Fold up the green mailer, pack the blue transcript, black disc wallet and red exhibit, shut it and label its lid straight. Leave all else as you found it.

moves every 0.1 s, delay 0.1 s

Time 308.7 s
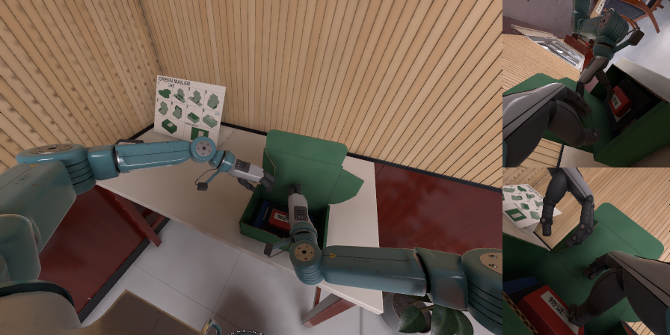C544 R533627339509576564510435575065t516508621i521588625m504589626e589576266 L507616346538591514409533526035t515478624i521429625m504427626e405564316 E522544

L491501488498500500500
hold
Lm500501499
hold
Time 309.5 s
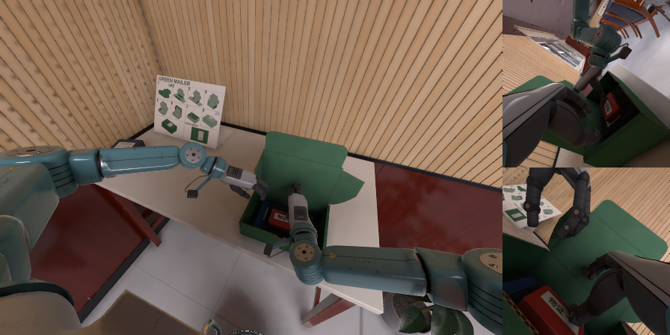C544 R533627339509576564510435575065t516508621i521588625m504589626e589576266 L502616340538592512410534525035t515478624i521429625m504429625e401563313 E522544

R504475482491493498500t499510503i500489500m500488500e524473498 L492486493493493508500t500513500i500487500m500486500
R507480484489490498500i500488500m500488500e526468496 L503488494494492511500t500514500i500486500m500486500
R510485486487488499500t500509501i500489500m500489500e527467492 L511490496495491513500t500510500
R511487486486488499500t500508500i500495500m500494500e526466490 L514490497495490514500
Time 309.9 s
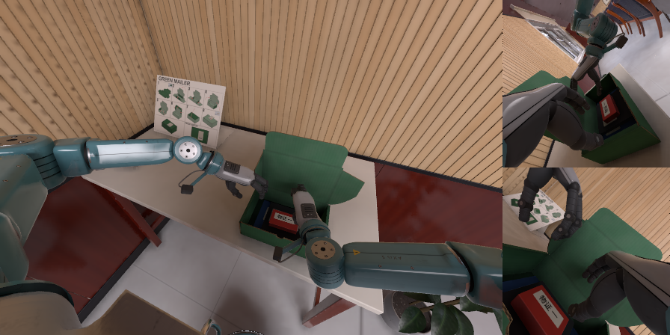C544 R534618331503585553499447585049t515512625i521576626m504576626e601563264 L500610337524597506403523512062t515491624i521414625m504414625e401554316 E522544

R510488485486487499500t500509500i500497500e523465490 L515491497496489515500
R511489485486487498500t500501499i500497499m500498499 L516492498497489514500
R513490486487487498500t501506499i500493499m500496499 L516494498497489511500
R513491486488486499500t500503500i501500500m500499500 L515495498498489508500
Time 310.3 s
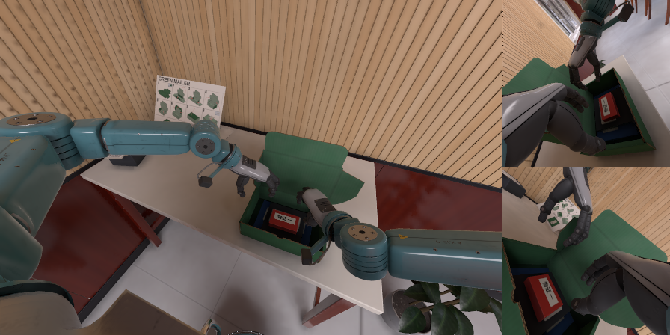C544 R539613324497594534481466592037t515519624i521571625m504571625e610548258 L505607335503600503400503496068t515494624i521412625m504412625e411549322 E522544

R515493486490486499500t501508499i500498500m500499500 L513498498500489505500
R518494487492485498500t500501500i500503500m500502500 L512500498501489501500
R521496487494484499500i500502500 L511503499503488497500
R523497487497483499500e512471479 L510505499504488494500
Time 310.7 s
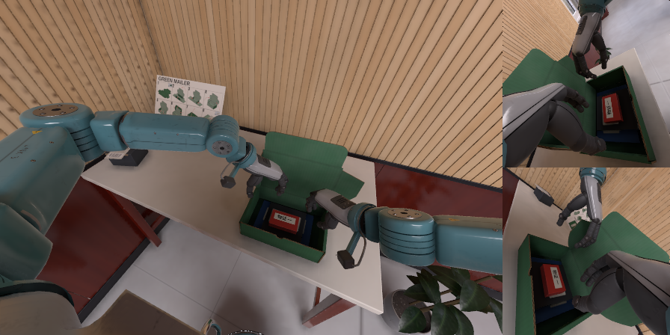C544 R546610317493598520460479589031t516524624i521569625m504570625e616536250 L511606335497600503402498479068t515495624i521412625m504412625e417549325 E522544

R526498488500483500500e509474480 L509507499505488491500
R530501490501483501500 L508508500507488489500
R535504492501484503500 L508509500508488488500
R538505495502486505500 L508509500508488488500
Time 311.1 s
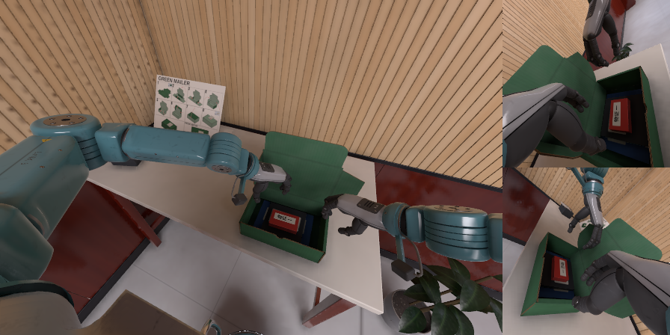C544 R558610312488598518439478576034t515523624i521571625m504571625e620526242 L515609335509599512408513462068t515495624i521412625m504412625e416557323 E522544

R540507499503488506500 L508509500507488488500
R541509503502490507500e505510494 L508509499508488488500e500518495
R538510511501492508500e504521500 L509509500508487488500e504530490
R536510518501494509500e502529505 L510508499508488487500
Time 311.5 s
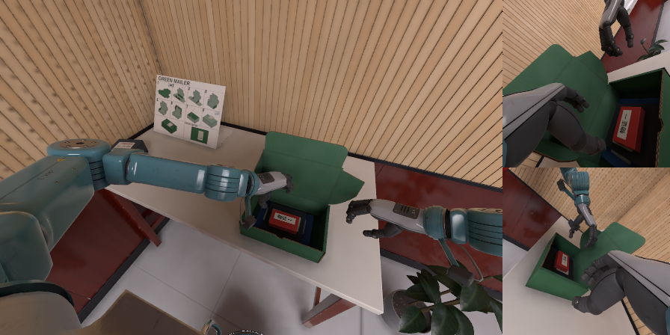C544 R573612312477595520430470565034t515523624i521571625m504571625e622528239 L518612335521595524419531450068t515495624i521412625m504412625e416565321 E522544

R531509526501496509500e497533513 L508510500508488488500
R526507533501498509500e491536521 L508510501508488488500
R517505543501499507500e483538530 L509511501507488488500
R507502548501500506500e475536534 L509513502507488489500
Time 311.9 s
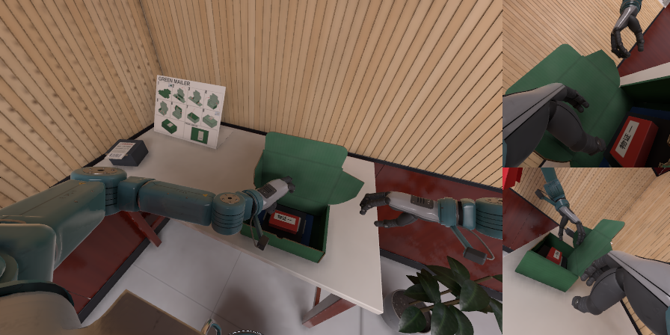C544 R587616324461590519431458559034t515523624i521571625m504571625e618546248 L523617336534585540439552441068t515495624i521412625m504412625e420584313 E522544

R493501534e480521524 L509518506506490491500
R482500516 L509521508505493493500
R478499507 L506517506504496496500
R478499504 L503511504
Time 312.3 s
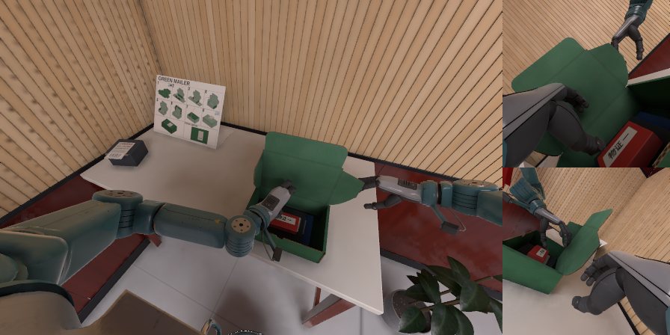C544 R584617336458589519433455559034t515523624i521571625m504571625e613551255 L527623338538578550453563438068t515495624i521412625m504412625e425591308 E522544

R486500503500501500500 L501507504
L501507504
L501509504
L501510504t499503500
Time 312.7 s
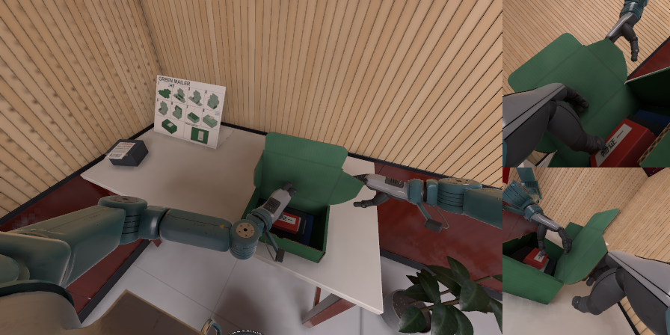C544 R578617338458589519433455559034t515523624i521571625m504571625e613551256 L528626340538576552455565438064t516491624i521412625m504412625e427593307 E522544

L500510504t499506500
Lt499508500
Lt499511500
Lt499512500
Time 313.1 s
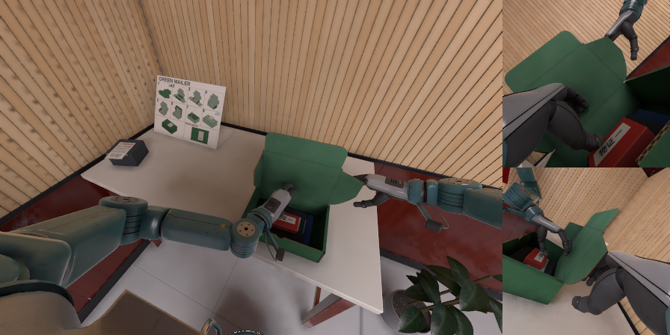C544 R578617338458589520433455559034t515523624i521571625m504571625e613551256 L529627341538576552455564438061t516487624i521412625m504412625e427593307 E522544

Lt499514499
Lt499515499
Lt499517499
R501500502 Lt499518499
L500508501t498518499
R500501502 Lt498519499
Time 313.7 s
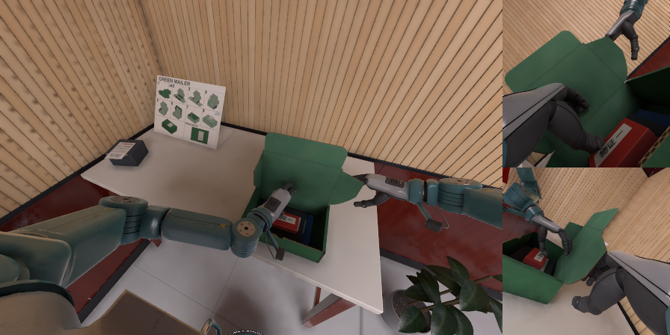C544 R578616338458589520433455559034t515523624i521571625m504571625e612551256 L529627341538576552455565438063t516489624i521412625m504412625e427593308 E522544

Lt498520498
Lt499520498
R500500495 Lt499521497
R499500483
